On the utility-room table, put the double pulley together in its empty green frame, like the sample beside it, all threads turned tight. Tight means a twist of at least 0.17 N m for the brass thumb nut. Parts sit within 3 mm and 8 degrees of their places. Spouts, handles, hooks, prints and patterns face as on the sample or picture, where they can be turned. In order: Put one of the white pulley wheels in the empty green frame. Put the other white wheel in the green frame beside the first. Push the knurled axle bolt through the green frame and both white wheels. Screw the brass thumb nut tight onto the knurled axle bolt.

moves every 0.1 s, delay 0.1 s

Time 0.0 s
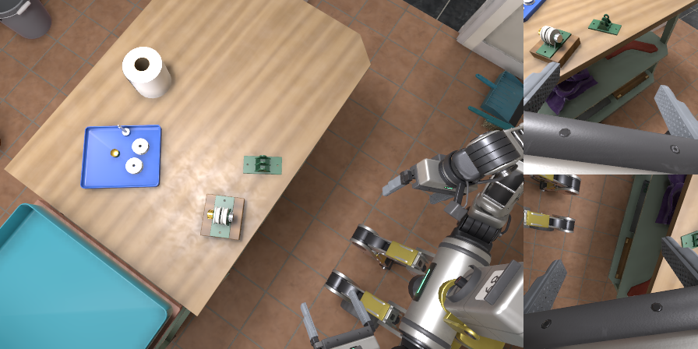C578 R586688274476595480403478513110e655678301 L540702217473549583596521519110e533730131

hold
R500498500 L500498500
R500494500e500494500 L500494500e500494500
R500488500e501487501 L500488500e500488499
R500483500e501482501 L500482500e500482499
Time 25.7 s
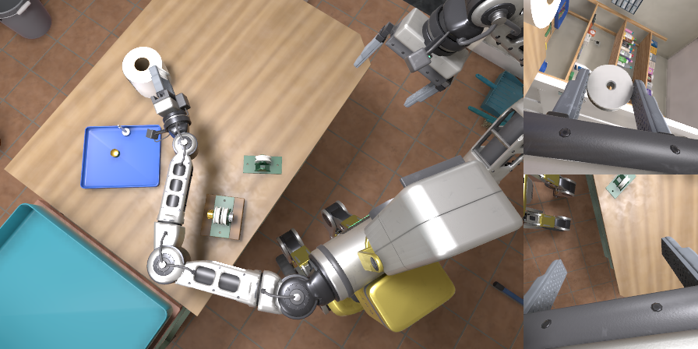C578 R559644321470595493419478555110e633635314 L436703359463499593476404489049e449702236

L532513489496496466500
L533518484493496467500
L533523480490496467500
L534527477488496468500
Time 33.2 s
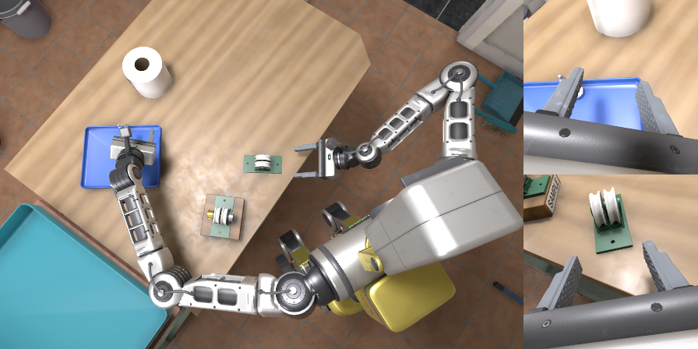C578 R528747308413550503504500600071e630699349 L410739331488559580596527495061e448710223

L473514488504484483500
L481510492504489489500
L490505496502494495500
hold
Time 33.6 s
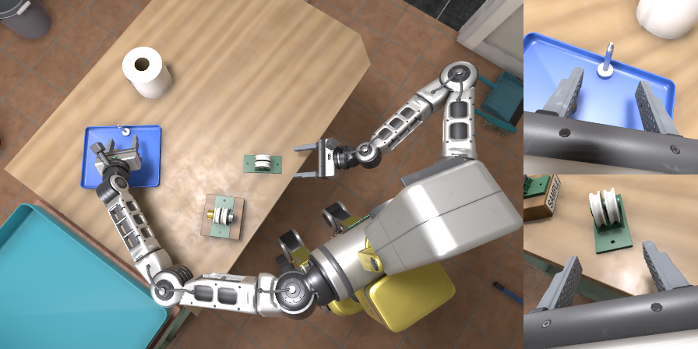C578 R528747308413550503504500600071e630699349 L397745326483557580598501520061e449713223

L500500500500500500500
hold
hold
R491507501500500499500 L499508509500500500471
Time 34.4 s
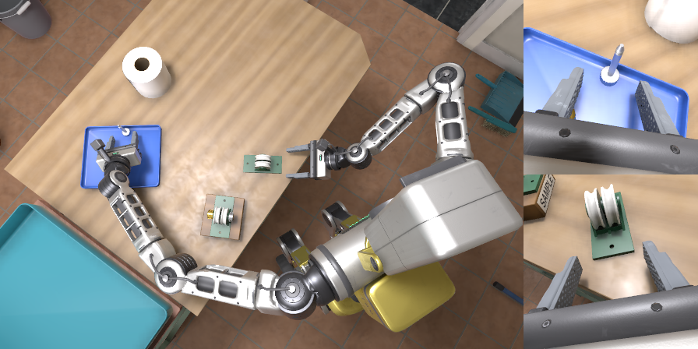C578 R522753309414550503504500600071e623703350 L395751332483557580598499522049e450716232

R488507501 L498509512
R494504501 L498504506
hold
hold
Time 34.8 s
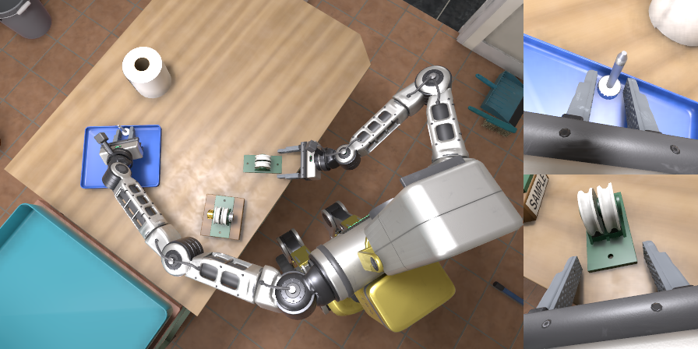C578 R516756309414550503504500600071e617706350 L394755337482557580598500522032e453717240

hold
R500500500500500500460 L500500500499500500468
R500500500500500500460
R500500500500500500460
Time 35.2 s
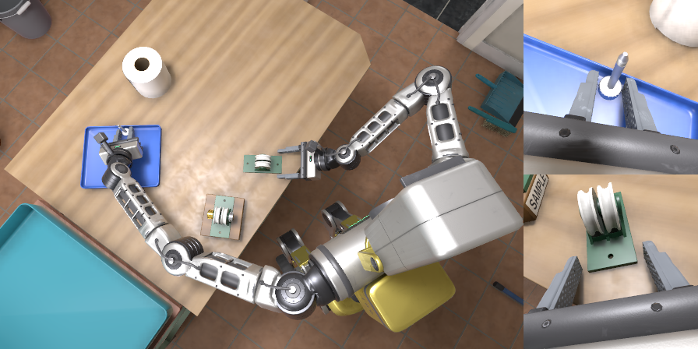C578 R516756309414550503504500600069e617706350 L394755337482558580598500522024e453717240

R500500500500500500490
R500500500500500500490 L501498500
R500500500500500500490 L502488499
L503475498500501502500
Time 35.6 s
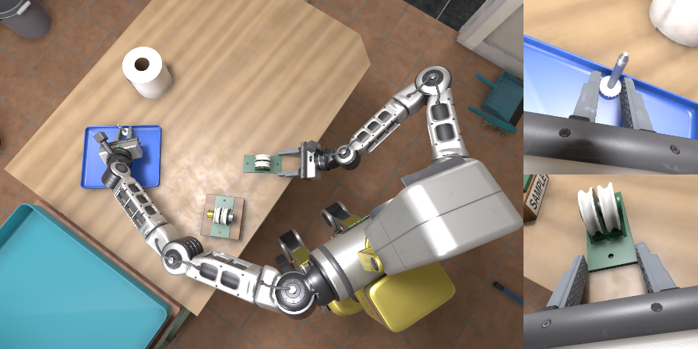C578 R516756309414550503504500600056e617706350 L394755337482558580598500522024e453717240

L513466501497506508500
L525464506493512514500
L535467510491517519500e494480491
L541471513490521522500
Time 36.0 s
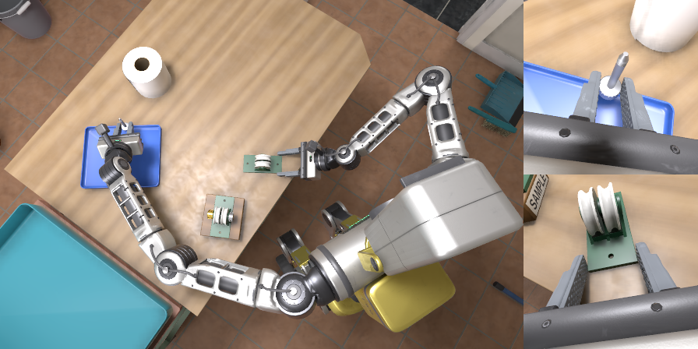C578 R516756309414550503504500600056e617706350 L400742338482560578598513512024e450711235

L542473513489522523500
L542473514489522522500
L543474513490523522500
L543475512490524522500
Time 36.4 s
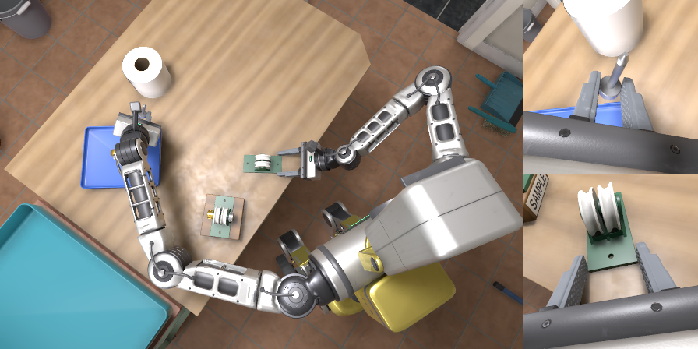C578 R516756309414550503504500600056e617706350 L418729343485566573586545477024e449704235

L541479509490524521500
Re500500500 L541482506491524521500e502484510
L540487502491525520500e502485506
L539491498491526520500
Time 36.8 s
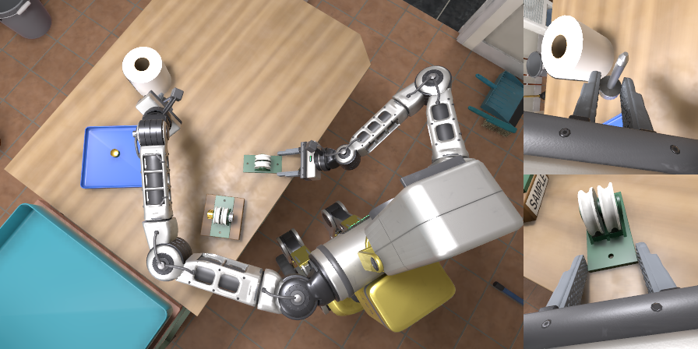C578 R516756309414550503504500600056e617706350 L437720347488572568553563443024e450697240

L538495494491526519500
L538499491491526519500
L537502489492527518500
L537505486492527518500
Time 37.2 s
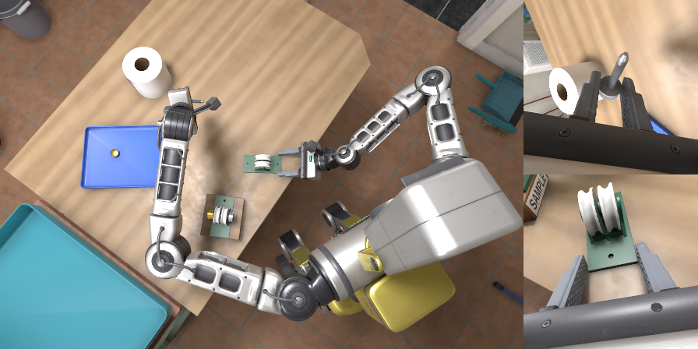C578 R516756309414550503504500600056e617706350 L454717345491578562505563422024e450693241

L536507483492527517500
L536509482492528517500e499495496
L535512480493529516500e499496496
L535514478493529515500e499498496
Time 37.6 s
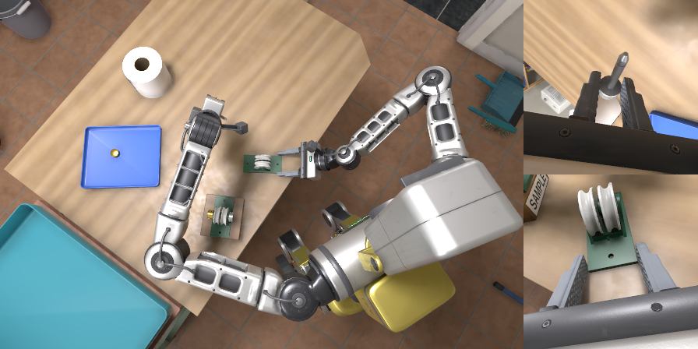C578 R516756309414550503504500600056e617706350 L470720338494583556456548424024e450692241

L535517476493529515500e499501497
L535518474493529515500e499499497
L534520472493530514500
L533520472494530513500
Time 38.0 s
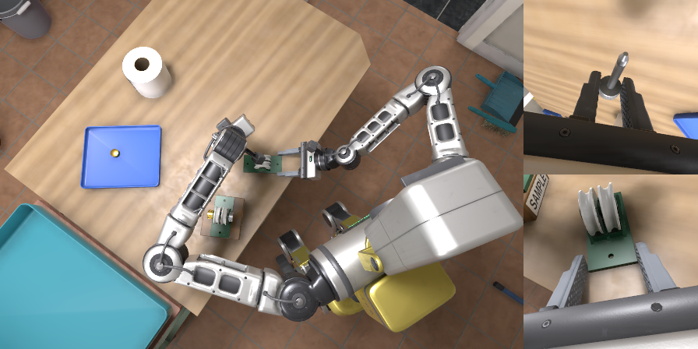C578 R516756309414550503504500600056e617706350 L486727327497587549418526449024e450691239

L532522472494529512500
L530521473495527511500
L524517478496522509500
L517512484497516506500
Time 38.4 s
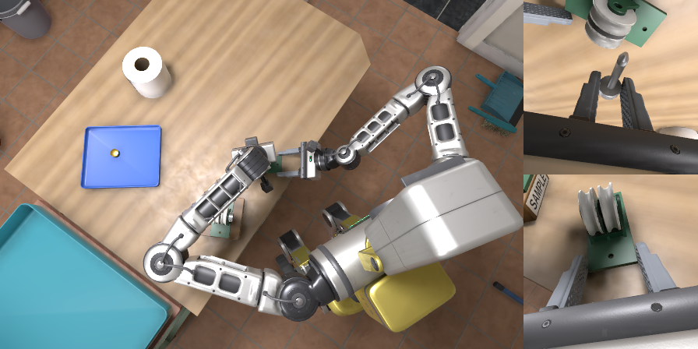C578 R516756309414550503504500600056e617706350 L500737314500591542401506489024e450693239

L510506491498509503500
hold
L500500500
hold
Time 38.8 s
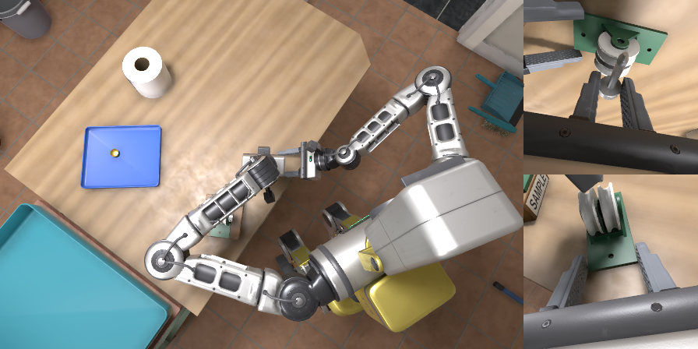C578 R516756309414550503504500600056e617706350 L504740310501592539400500504024e450694240

L500500503
L500502514504499500500
L500503526507499500500
L500505536509499499500e505505515
L500507542511500499500
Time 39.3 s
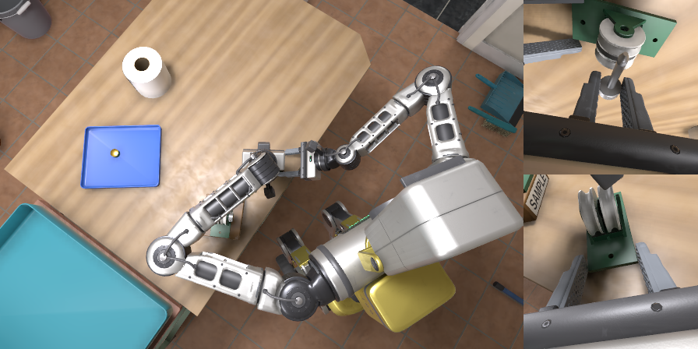C578 R516756309414550503504500600056e617706350 L504741316501590544400500503024e451695243

L499512537510500500500
L499518527508499500500
L500520514
L500520502502500500500
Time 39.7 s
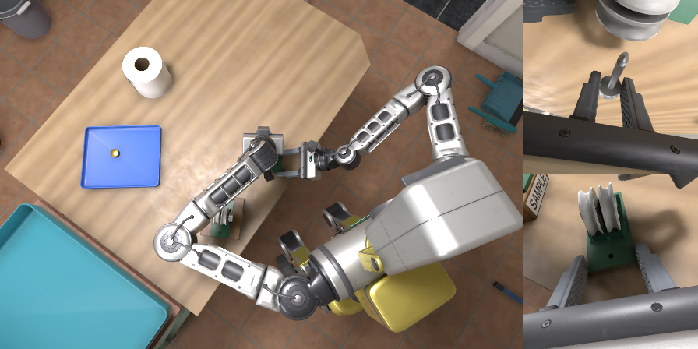C578 R516756309414550503504500600056e617706350 L504746331501583556400500502024e453700249

L500514495
L500506492
L500501492
L500500492
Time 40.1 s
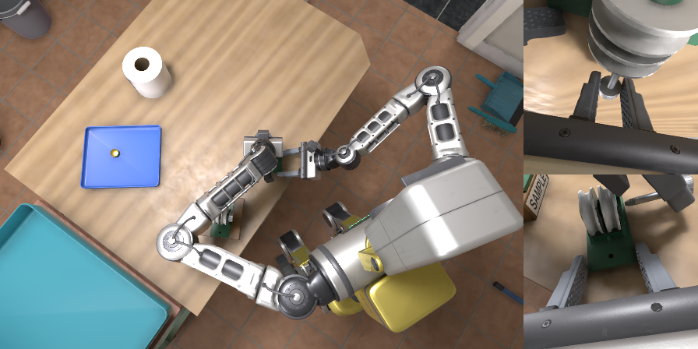C578 R516756309414550503504500600056e617706350 L504752330501582557400500503024e453703248

L500500492
L500500491
L499500490
L499500490
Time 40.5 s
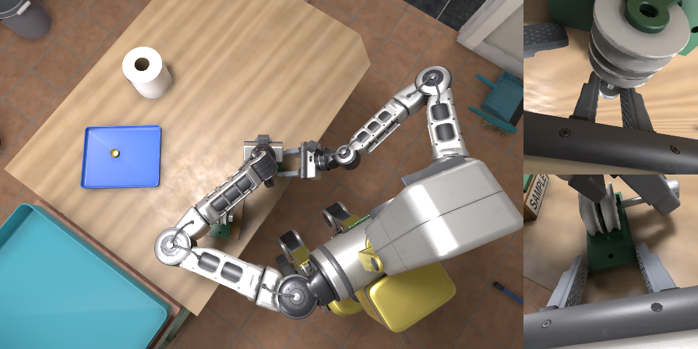C578 R516756309414550503504500600056e617706350 L504752327501582557400500503024e452704245

L500500490
L500500491
L500500495
L500500498
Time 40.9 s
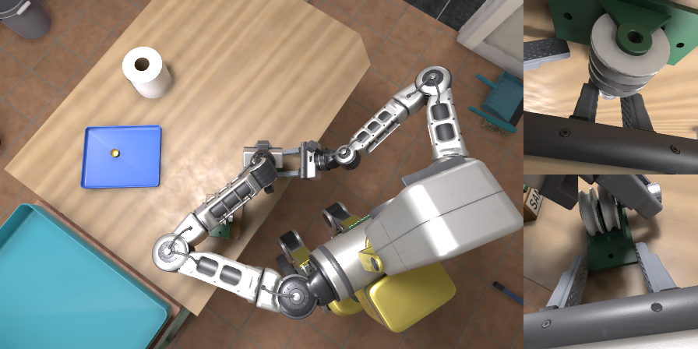C578 R516756309414550503504500600056e617706350 L504752323501582557400500502024e451704242

hold
hold
L500500500500500500511
hold
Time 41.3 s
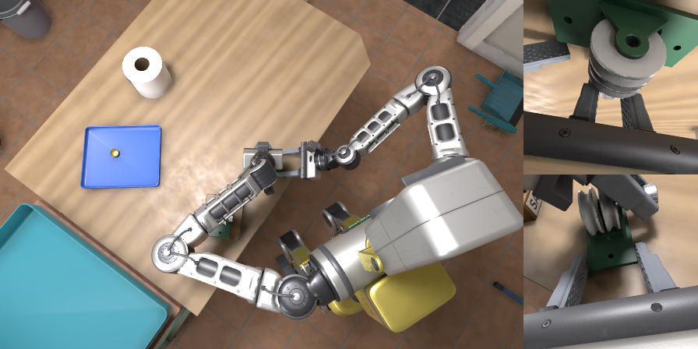C578 R516756309414550503504500600056e617706350 L504752322501582557400500502024e451704241

hold
hold
L500500501499500500500
L500501501492500500500e502491510
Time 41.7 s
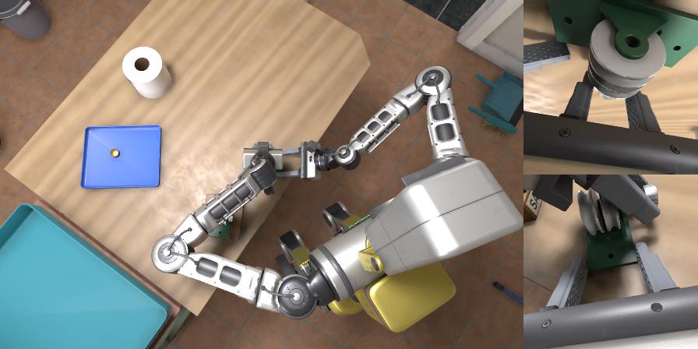C578 R516756309414550503504500600056e617706350 L504752322501582557400500502035e451704241

L500502502486500500500
L500502502483500500500
L500502501482500500500
L500502501482500501500
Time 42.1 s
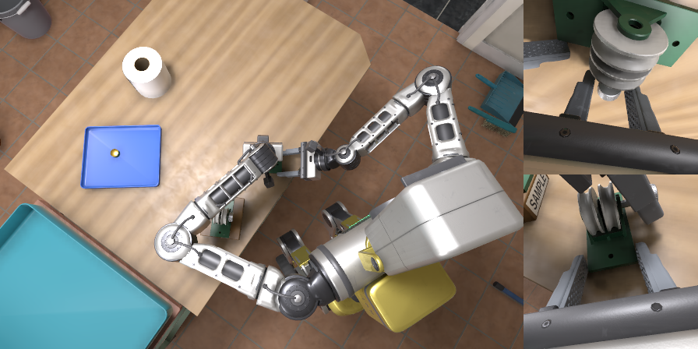C578 R516756309414550503504500600056e617706350 L504753323501592539400500502035e453700248

L500501502482500501500
L500501502482500500500
L500501501482500500500
L500500501483501501500
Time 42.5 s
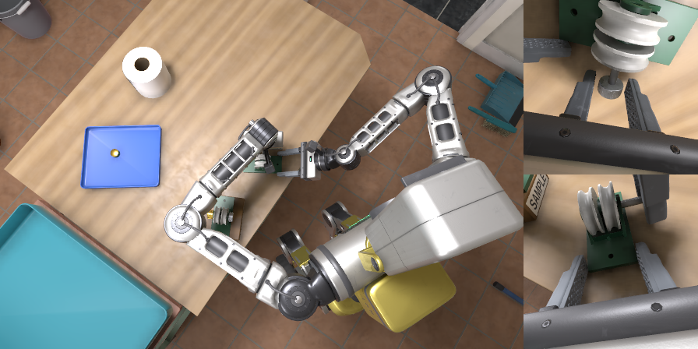C578 R516756309414550503504500600056e617706350 L504754323501599512400500502035e458697259

L500500501483501501500
L500500501482500500500
L500499501484500500500
L500500501490500500500
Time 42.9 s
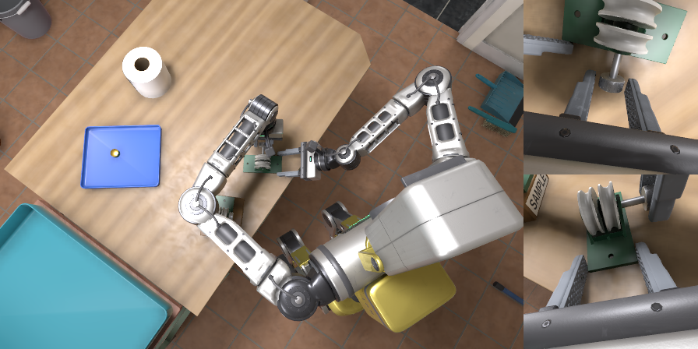C578 R516756309414550503504500600056e617706350 L504753324500599485400501503035e466696269

hold
hold
hold
L500500500500500501487
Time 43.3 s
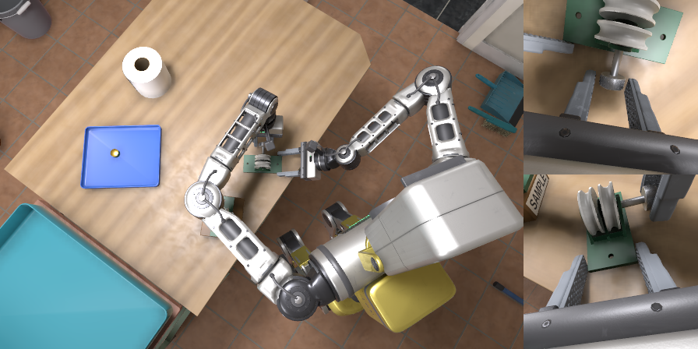C578 R516756309414550503504500600056e617706350 L504753324500598479400501503035e469697272

hold
hold
hold
L500499499501500500497
L500499496
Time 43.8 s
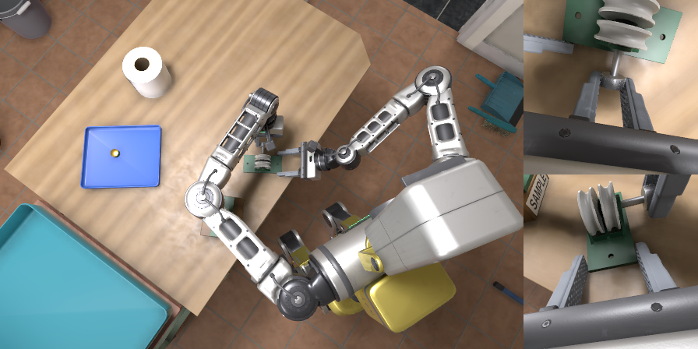C578 R516756309414550503504500600056e617706350 L504753324499598479400500503024e470697272

L500499493
L500500492e495496494
L500500491
L500500491
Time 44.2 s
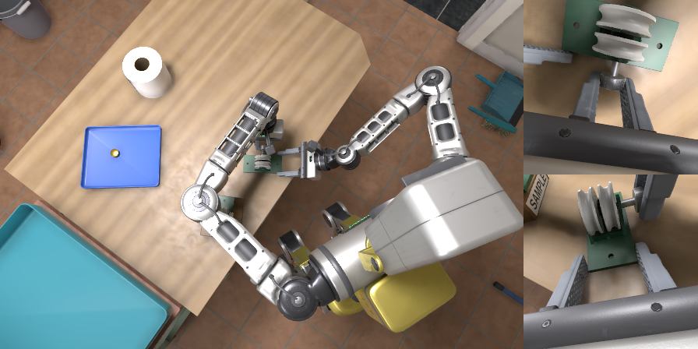C578 R516756309414550503504500600056e617706350 L504753321499598480400500503024e468696270

L500500491
L500500493
L500500495
hold
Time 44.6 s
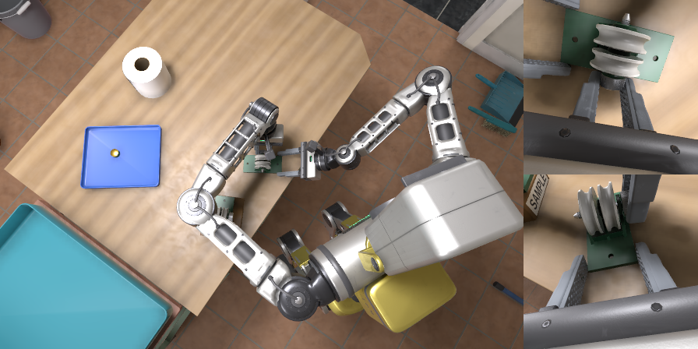C578 R516756309414550503504500600056e617706350 L504753318499598480400500503024e465696268

hold
R500500500500500500514 L500500499500500500512
hold
hold
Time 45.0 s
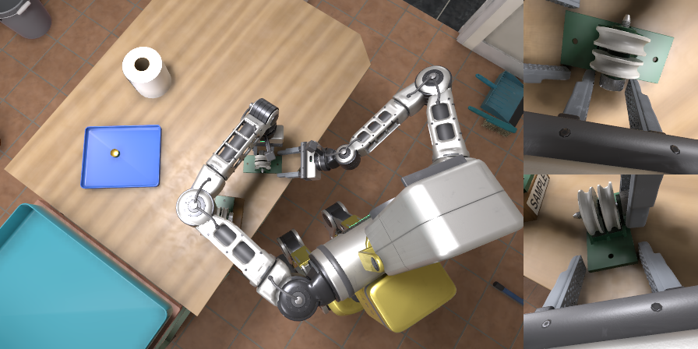C578 R516756309414550503503500600070e617706350 L504753317499598480400500503036e465696268

hold
R501498500 L500498501
R508490500 L500488502
R514479499 L499477502500501500500
R513468496501497502500 L494470503501504500500
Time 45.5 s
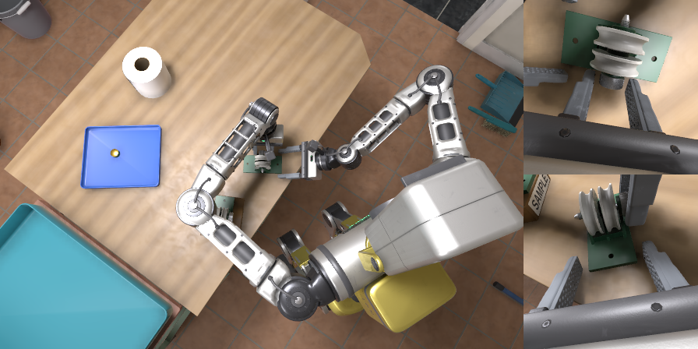C578 R518755309414550503503500600070e619704350 L504751318499598480400500503036e465695268

R506460492502493505500 L485469503502508500500
R490456486502486509500 L468477501503516501500
R475455480503481513500 L454488498504524502500
R468455477504478515500 L447494497504528502500e483495474
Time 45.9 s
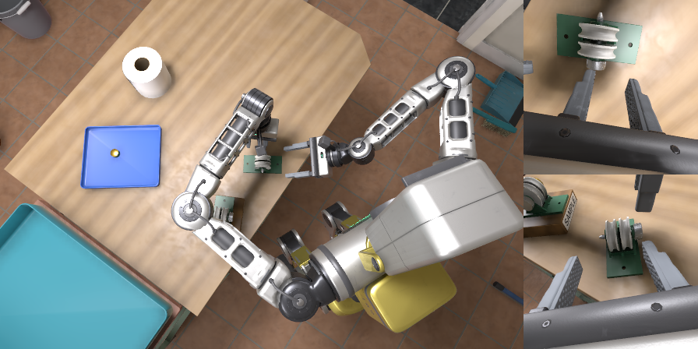C578 R519738305410543494492498600070e624694350 L497739319496599483401499517036e463689265

R469456476506477515500 L447495498504529503500e485496475
R473457474508475515500 L448495498503530504500e486498474
R477461472510472514500 L448495497503530505500e488496476
R482470473513471510500 L447497497502529506500
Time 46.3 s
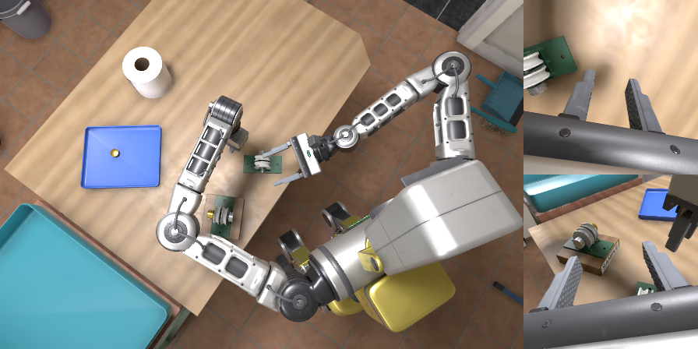C578 R506718295410525465460484590070e616688350 L474737318487599493418493557036e456688254

R488480476516471507500 L447498498501529506500
R492493483519472503500 L447500498500529507500
R495505491521474499500 L447502498500529508500
R497516501523477495500 L447503497500529509500
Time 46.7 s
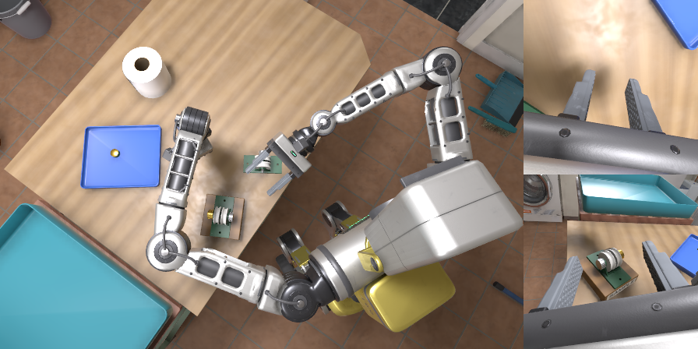C578 R500709285430529435429460558070e604677346 L450736317477597503451486586036e452688244

R498525511525480491500 L447503497499529509500
R499532522526485487500 L448504497498528510500e496501486
R500536532527490484500 L448505498497527511500
R503536540527494481500e470477470 L448504498497527511500
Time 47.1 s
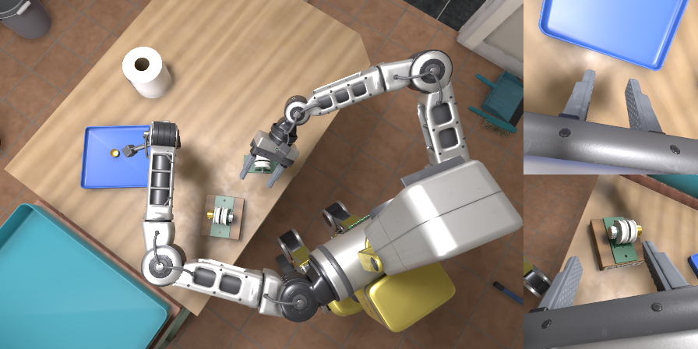C578 R499720289457561434412456517070e590665337 L427737316468594513494484598036e449690236

R507534545526498479500e469482469 L449506497496527511500
R509530546524501478500e471491473 L451506497496526512500
R510526544522503480500e475502482 L455506498496523512500
R508520536518504484500e482508490 L465505499497518510500
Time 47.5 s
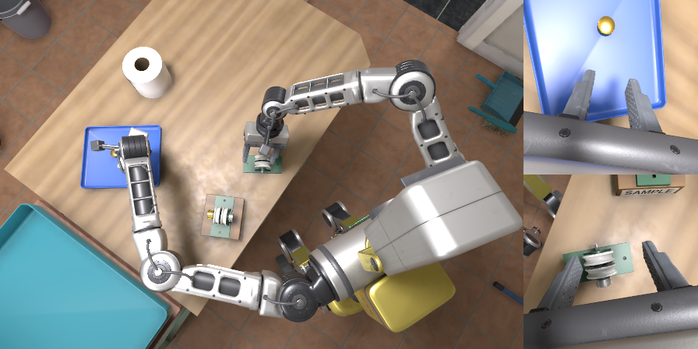C578 R501734308484591462401483500070e577658325 L404740314460589523535492593036e449692233

R506514525513504489500e488509495 L476504500497513507500
R504507513507502494500e494505498 L487502500498507504500
Re498502499
R500501500501500500500
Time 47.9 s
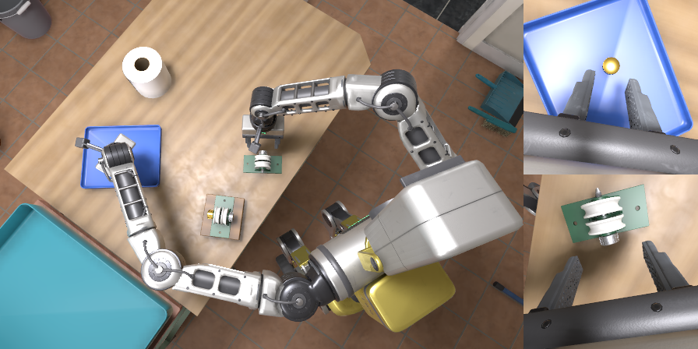C578 R504740320500598482400501503070e571661323 L392741314456585528554500584036e449693234

hold
R500501499500500500469 L500501501
R500510497e501506505 L496511504
R500520496500499501500e500513510 L491521508501500500500
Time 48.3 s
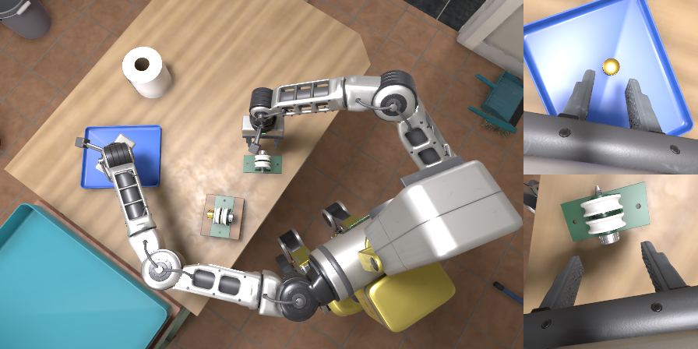C578 R504741320500599483400501504052e571661322 L392741314455585528554501584036e449693234

R500523496e501516511 L489526509
R500521496e500517510 L490524508
R500516496e500513507 L492518506
R500511497e500509505 L494513505
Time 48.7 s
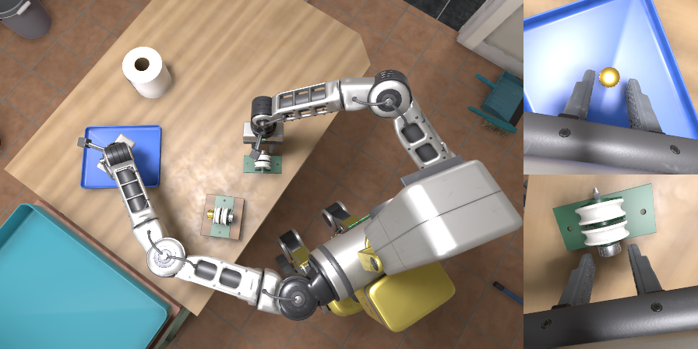C578 R504750318500599483400500503039e571668326 L388751318455585528554500584036e450698241

R500506499e500506503 L497507502
Re500501500
hold
hold
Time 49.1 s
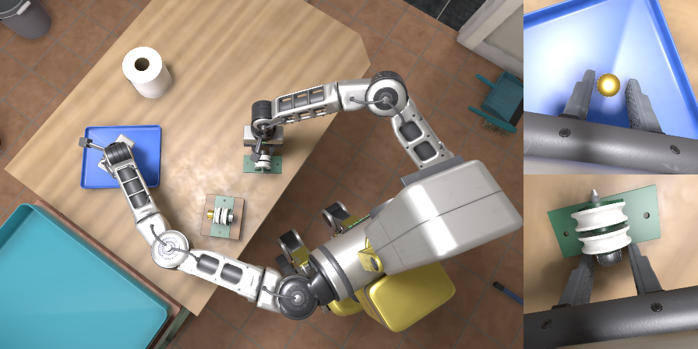C578 R504753317499598483400500503039e571671328 L387755319455585529554500584036e451700244

R500500499500500500461 L499500500500500500464
hold
R500500500
hold
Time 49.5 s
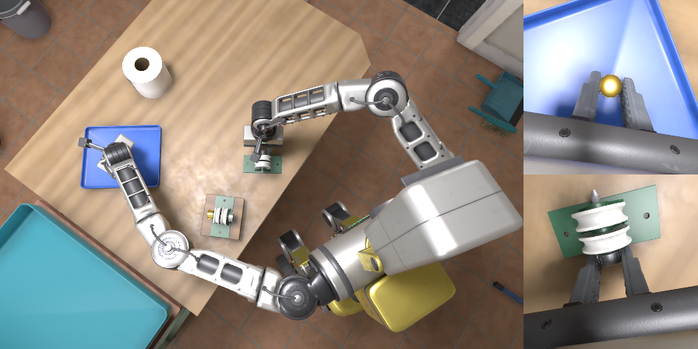C578 R504753317499599483400500503024e571670327 L386755319455585529554500584024e451700244

hold
Re504508507
Re507518514
Re506521514
Re507522513
